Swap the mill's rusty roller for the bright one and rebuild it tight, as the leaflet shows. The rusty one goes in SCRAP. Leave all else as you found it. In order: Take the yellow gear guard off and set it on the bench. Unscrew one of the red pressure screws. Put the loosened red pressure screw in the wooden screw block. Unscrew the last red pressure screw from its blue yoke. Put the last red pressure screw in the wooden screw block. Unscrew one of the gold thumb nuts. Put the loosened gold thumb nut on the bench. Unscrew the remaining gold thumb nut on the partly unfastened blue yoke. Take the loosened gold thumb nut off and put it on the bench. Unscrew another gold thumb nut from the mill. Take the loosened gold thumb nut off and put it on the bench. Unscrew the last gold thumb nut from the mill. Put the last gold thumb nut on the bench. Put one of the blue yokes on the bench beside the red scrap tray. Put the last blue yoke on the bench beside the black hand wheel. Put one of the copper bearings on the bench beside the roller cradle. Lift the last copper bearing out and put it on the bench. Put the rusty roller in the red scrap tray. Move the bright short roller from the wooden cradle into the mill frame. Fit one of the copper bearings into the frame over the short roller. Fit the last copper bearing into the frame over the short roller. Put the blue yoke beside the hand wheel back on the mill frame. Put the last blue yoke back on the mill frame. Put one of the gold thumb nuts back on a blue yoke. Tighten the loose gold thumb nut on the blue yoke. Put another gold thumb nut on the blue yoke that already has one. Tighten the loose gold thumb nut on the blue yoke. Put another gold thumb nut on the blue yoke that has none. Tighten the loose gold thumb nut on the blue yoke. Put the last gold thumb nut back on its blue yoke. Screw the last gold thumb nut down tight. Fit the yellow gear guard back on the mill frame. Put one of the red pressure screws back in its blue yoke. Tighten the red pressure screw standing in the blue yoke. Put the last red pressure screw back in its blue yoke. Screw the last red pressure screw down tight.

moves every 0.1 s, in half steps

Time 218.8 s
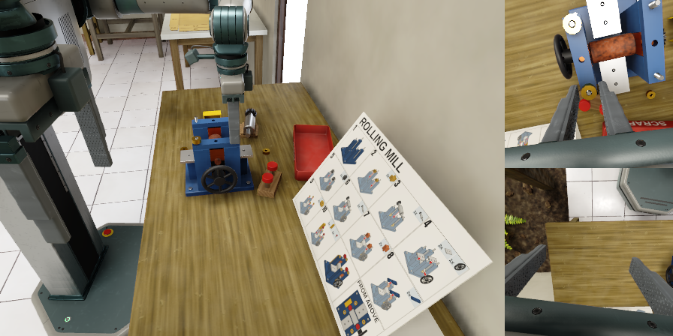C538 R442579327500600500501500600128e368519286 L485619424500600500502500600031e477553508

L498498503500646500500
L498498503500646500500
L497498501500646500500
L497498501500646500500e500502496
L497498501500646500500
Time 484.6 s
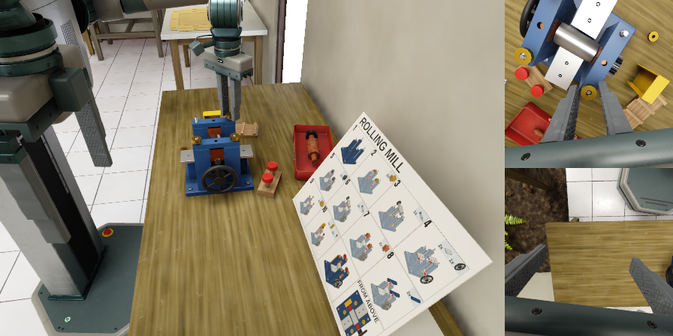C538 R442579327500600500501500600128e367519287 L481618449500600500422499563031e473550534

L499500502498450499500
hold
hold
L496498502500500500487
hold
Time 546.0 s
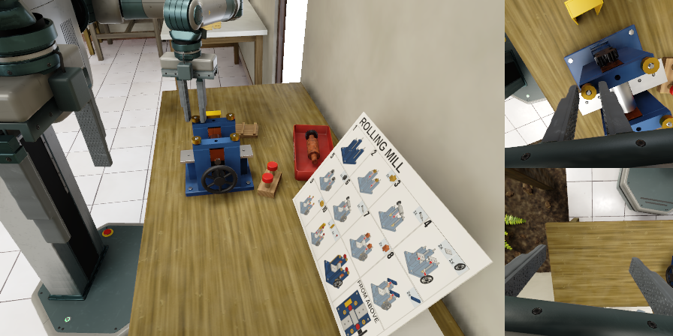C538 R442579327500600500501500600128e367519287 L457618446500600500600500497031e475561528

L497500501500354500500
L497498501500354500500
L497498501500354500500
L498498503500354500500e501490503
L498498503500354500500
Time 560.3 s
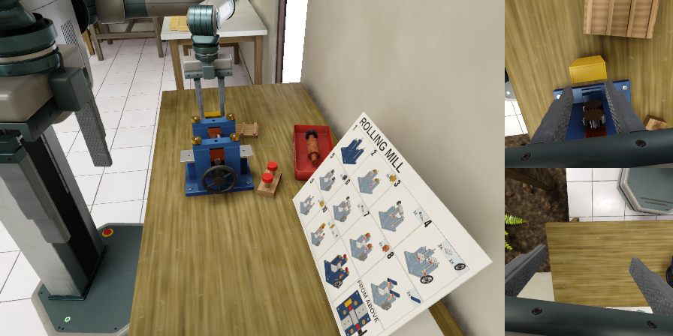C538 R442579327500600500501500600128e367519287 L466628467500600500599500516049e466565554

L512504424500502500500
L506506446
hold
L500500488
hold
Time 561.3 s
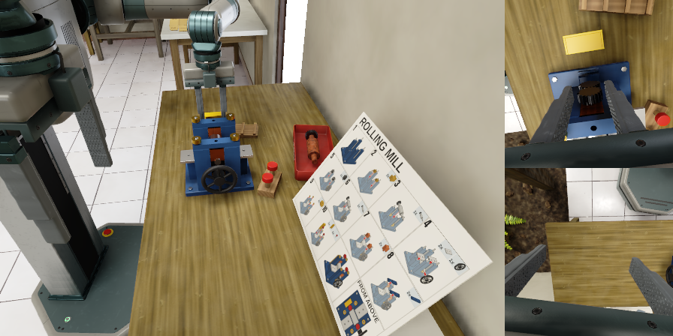C538 R442579327500600500501500600128e367519287 L467629458500600500599500515049e471565542

L494488522
L493478544500498500524
L489466579
L487464599500498500500
L489482591500498500500
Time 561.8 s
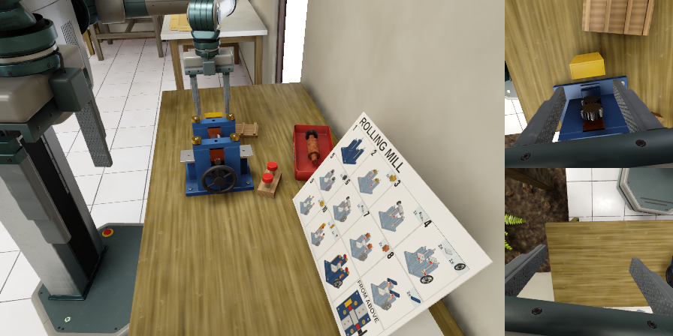C538 R442579327500600500501500600128e367519287 L466624467500600500599500516073e467562552

L492504567
L493514535
hold
hold
hold
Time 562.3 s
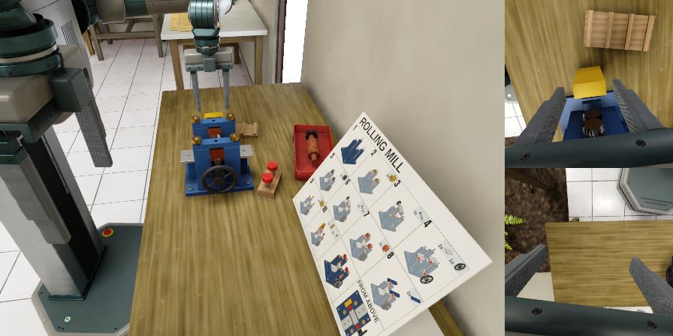C538 R442579327500600500501500600128e367519287 L465625476500600500599500516073e463563560

hold
hold
hold
hold
L499514497
L500530496
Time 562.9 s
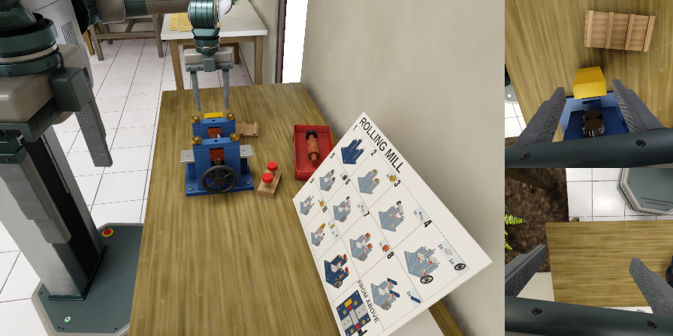C538 R442579327500600500501500600128e367519287 L465626476500600500599500516073e463563560

L500546496
L500552496
L498552499
L497546501
L499530502
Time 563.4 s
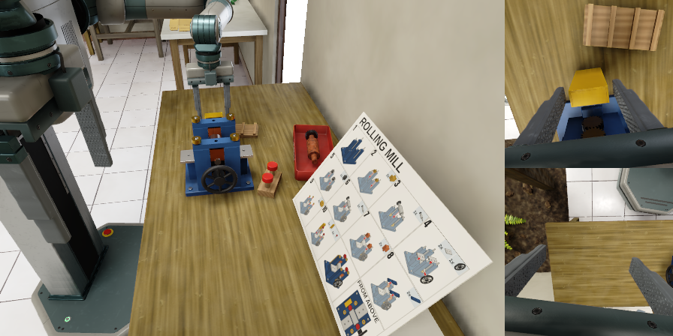C538 R442579327500600500501500600128e367519287 L466636475500600500599500516073e463570559

L499516502
hold
hold
hold
L499498502500500500477
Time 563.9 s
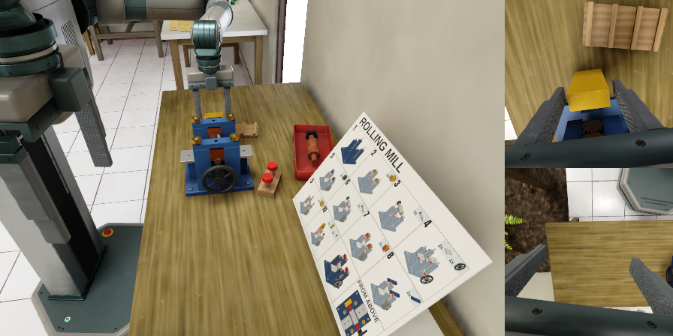C538 R442579327500600500501500600128e367519287 L466638474500600500599500516073e462571559

hold
hold
hold
L496498502500500500493
L496498502500500500504
hold
hold
L499498502
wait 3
L499482502
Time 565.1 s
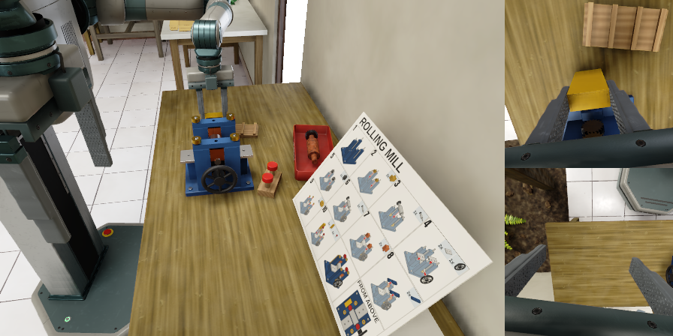C538 R442579327500600500501500600128e367519287 L466638475500600501599500516054e462571559

L498466499
L499444490
L498436476
L501448450500502500500
L502472428e536480429
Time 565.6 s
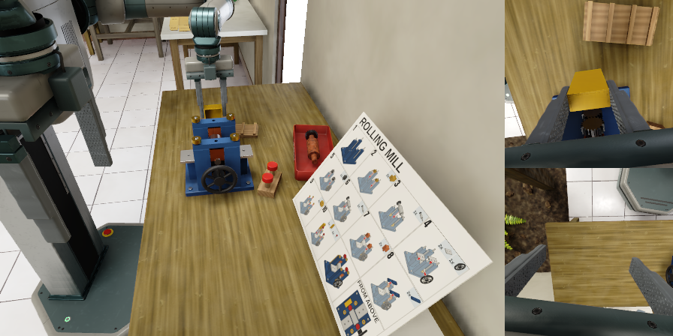C538 R442579327500600500501500600128e367519287 L466629471500600500599500516054e465566556

L505492420
L507502428
L507506444
L504506456
L503504471
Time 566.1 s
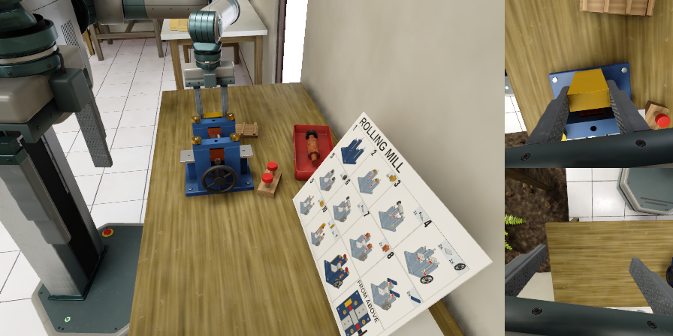C538 R442579327500600500501500600128e367519287 L467628458500600501599500515054e471565541

hold
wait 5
L498498503
hold
hold
hold
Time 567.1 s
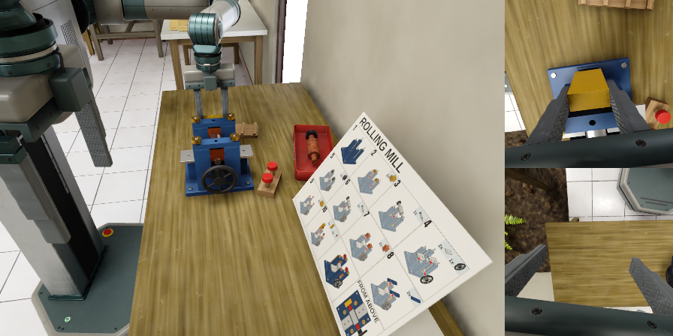C538 R442579327500600500501500600128e367519287 L468629455500600500599500515054e471566540

L498500503
L498504503
L498508503
L497510501
L497512501
L497512501
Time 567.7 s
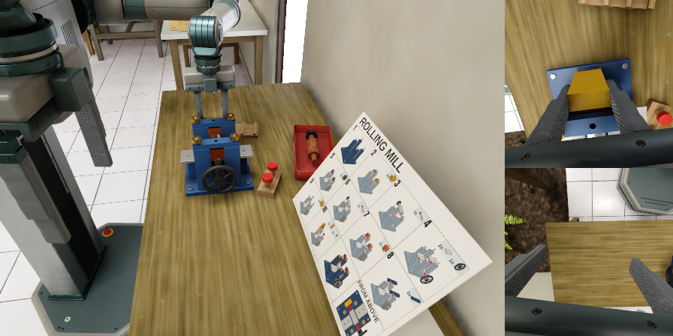C538 R442579327500600500501500600128e367519287 L468631455500600500599500515054e471567540

L499514502
L499512502
L498514503
L498510503
L498506503500500500500
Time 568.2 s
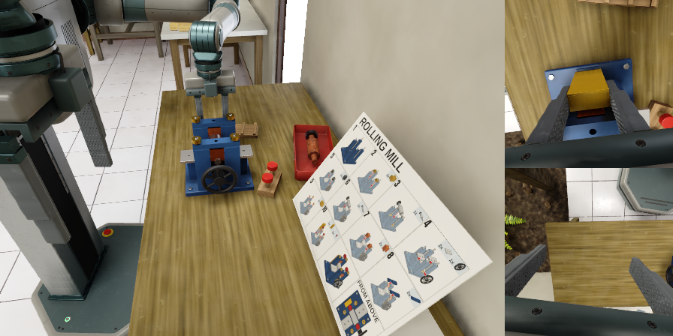C538 R442579327500600500501500600128e367519287 L468634455500600500599500516054e471569540

hold
hold
L498502503500500500514
hold
hold
hold
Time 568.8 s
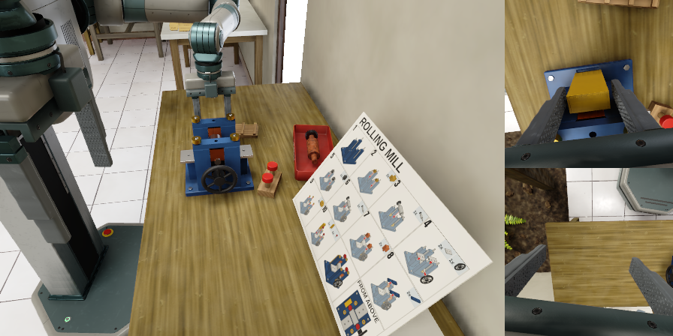C538 R442579327500600500501500600128e367519287 L468635455500600500599500516068e471569540

L497494501
L497474501
L499448502
L499414502
L499388502500498500500
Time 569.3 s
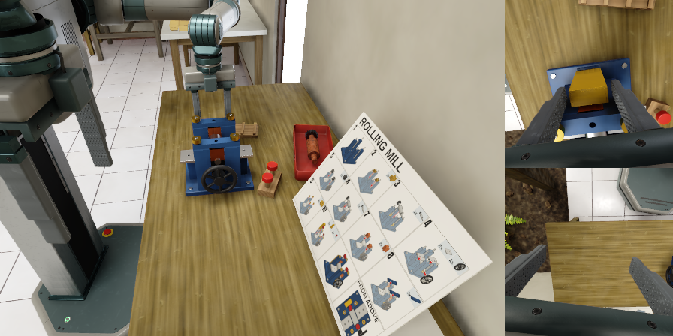C538 R442579327500600500501500600128e367519287 L468628455500600500599500516068e471565540

L504368500500492500500
L518364497500480500500
L554392482500444500500e504422477
L591438467500406500500
L614494446500374500500
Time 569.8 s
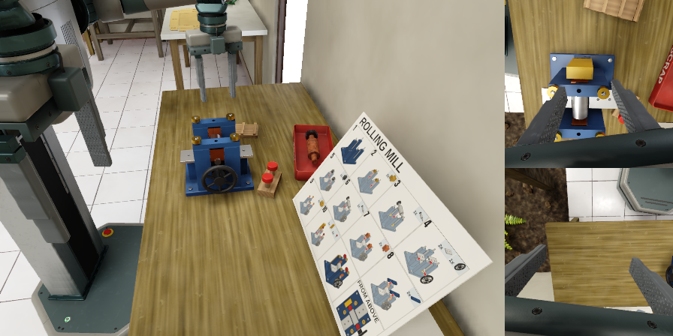C538 R441579327500600500501500600128e367519287 L475605453500600500592500540068e472549537

L619538433500362500500
L610572420500360500500
L597592415501364498473
L581604408499370497500e516552392
L569610404500378496500
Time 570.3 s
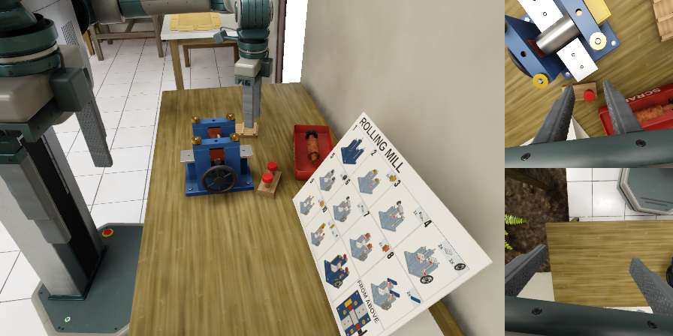C538 R442579327500600500501500600128e367519287 L497618437499600501520500598041e476555519

L554614406499388497500
L541612413499404497500
L526598434499430497500
L514578460499458497500
L505550482
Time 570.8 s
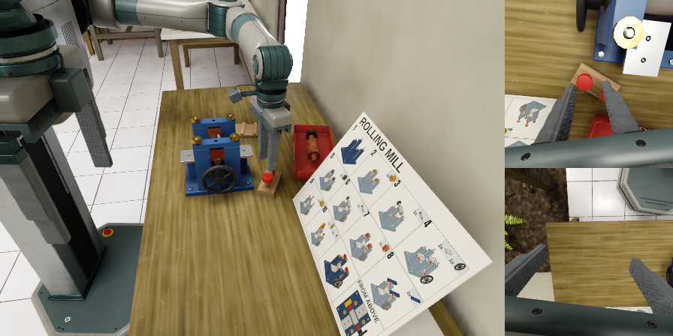C538 R442579327500600500501500600128e367519287 L506638421499600501458499591041e476567500

hold
L498508499499498497500
L497500501
hold
hold
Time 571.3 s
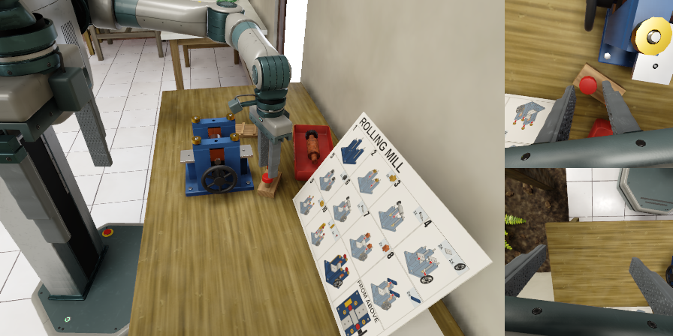C538 R442579327500600500501500600128e367519287 L506642420500600501456499590041e476569499

L499516502
L497534501
L497550501
L497550501e495528493
L497534501498500499500e498516496
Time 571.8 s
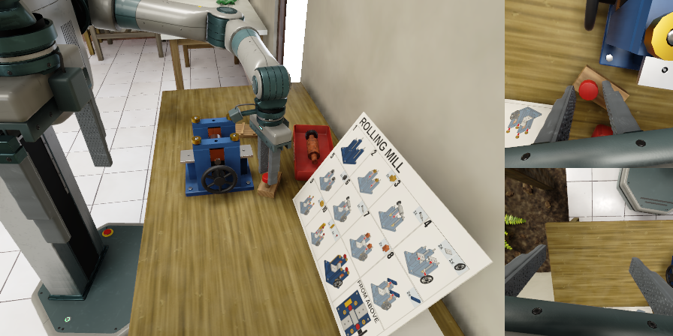C538 R442579327500600500501500600128e367519287 L506647420500600501456499590041e475573498

hold
hold
hold
hold
L498498503500500500477
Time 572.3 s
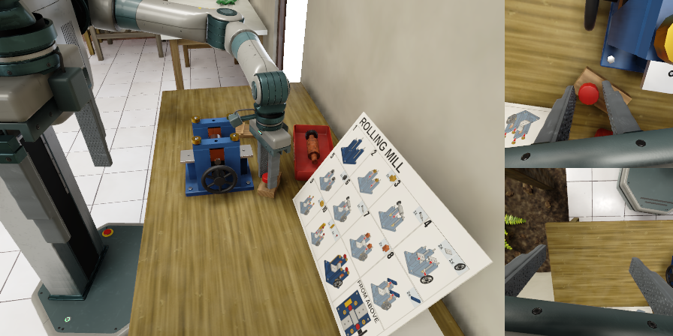C538 R442579327500600500501500600128e367519287 L506651420500600500456500590041e475574499

hold
hold
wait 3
L497490501
L497482501
L497474501
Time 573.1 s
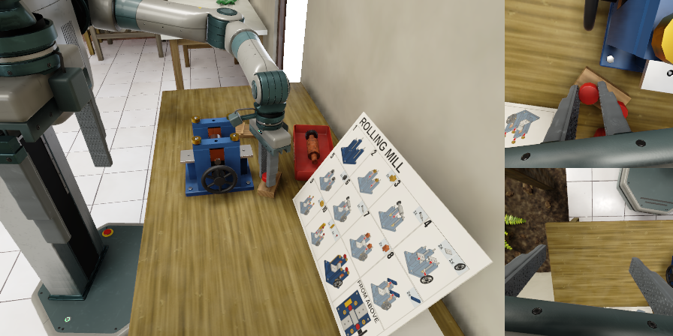C538 R442579327500600500501500600128e367519287 L506650420500600500456500590028e475573499

L499472502
L499468502
L499462502
L497444501
L496422500500498500500
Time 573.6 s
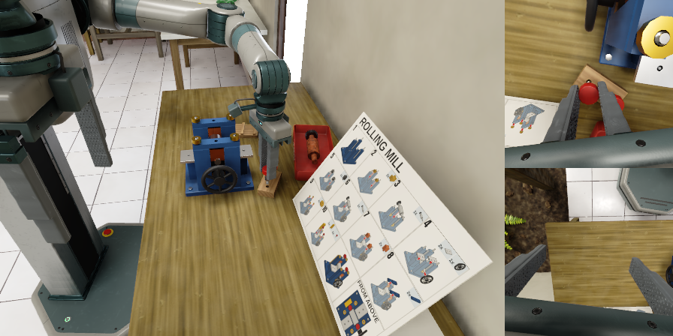C538 R442579327500600500501500600128e367519287 L506644420500600500456500590028e476570499

L489390496500494500500
L477368492500490500500e504422493
L462356485500482500500
L447356479500474500500
L427364479501464503500
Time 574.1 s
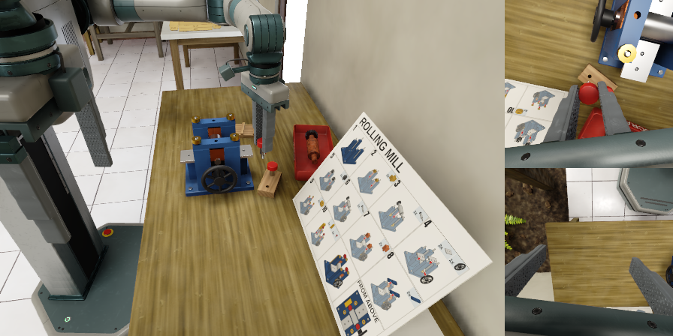C538 R442579327500600500501500600128e367519287 L501618417501600500448500585028e476555499

L408376484501454503500
L388402503499444502500e496440511
L376434523500436500500e496450530
L387486541500440500500
L406532547501450503500
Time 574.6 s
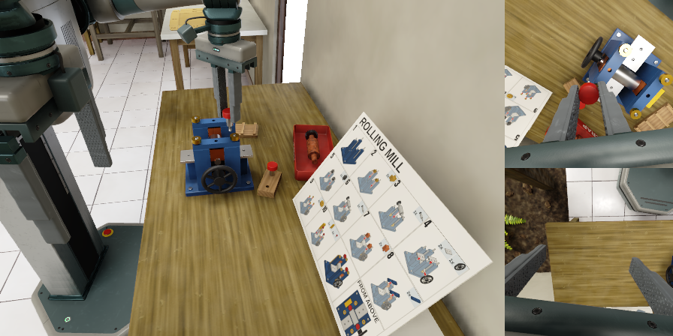C538 R441579327500600500501500600128e367519287 L480600417501600500420501560028e476543502

L440558537501468503500
L469558522
L489538507
L495520504
hold
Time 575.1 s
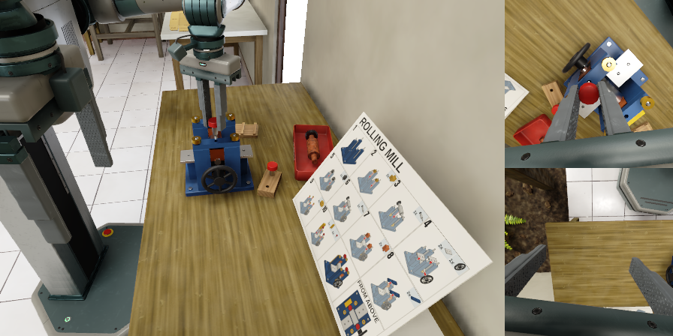C538 R442579327500600500501500600128e367519287 L473609422500600500412500548028e476548506

hold
hold
L499498502
hold
L499500502
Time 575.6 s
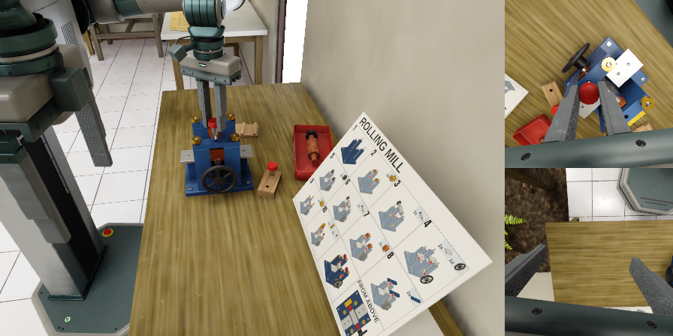C538 R442579327500600500501500600128e367519287 L473610422500600500412500548028e476548506

L498504503
L498508503
L498510503
L498512503
L498512503
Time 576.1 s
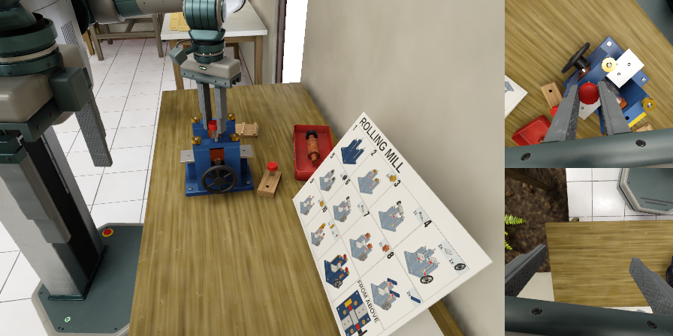C538 R442579327500600500501500600128e367519287 L473611422500600500412500548028e476549507

L499514502
L499512502
hold
hold
L498500503500544500505
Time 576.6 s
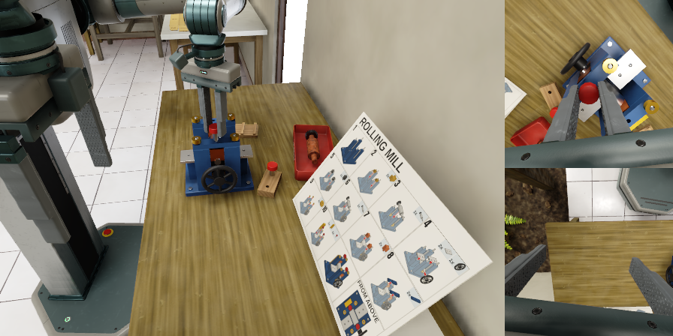C538 R441579327500600500501500600128e367519287 L473613422500600500412500548028e476551507

L498500503500588500500
L498500503500626500500
L498500503500640500500
L498500503500644500500
L498500503500644500500e500506496
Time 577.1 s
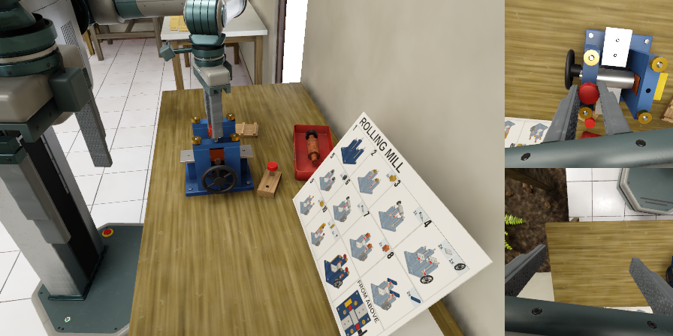C538 R442579327500600500501500600128e367519287 L473614422500600500461500592029e477553507

L498500503500642500500
L498500503500642500500
L498500503500644500500
L498500503500644500500
L498500503500644500500
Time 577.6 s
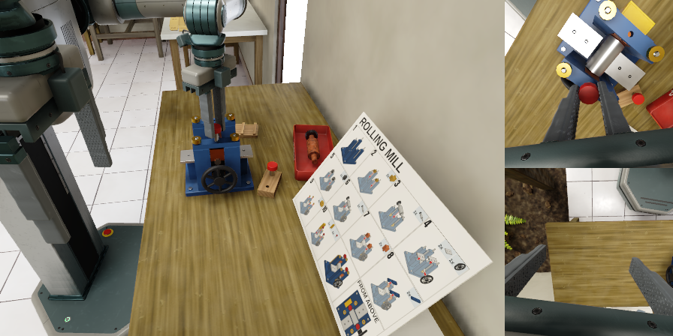C538 R442579327500600500501500600128e367519287 L473614422500600500565500576029e477554507

L498500503500642500500
L498500503500642500500e500506496
L498500503500642500500
L498500503500644500500
L498500503500644500500
